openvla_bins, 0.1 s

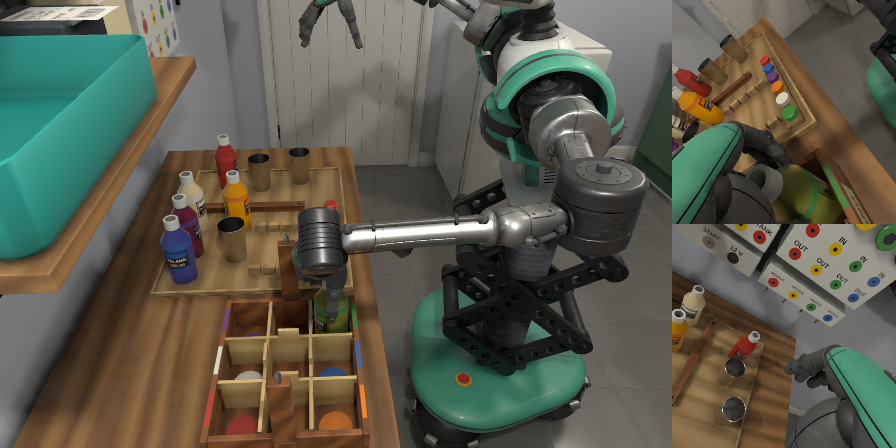R -10 -391 1007, 1 81 58, -99 -9 14, 96, tips 15 -12 123, 21 106 124, 4 106 125, -13 107 122, -28 104 102. L -7 117 738, 2 82 58, 7 58 -81, 45, tips 15 -17 124, 24 -77 125, 6 -77 125, -10 -43 56, -22 -42 51. Base. Camera 641, 0 -81 -58

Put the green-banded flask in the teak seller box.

128 128 128 128 128 128 255 128 128 128 128 128 128 128 128 128 128 128 128 128 128 128 128 128 128 128 128 128 91 128 136 130 128 123 129 128 124 129 128 128 128 128 128 128 128 128 128
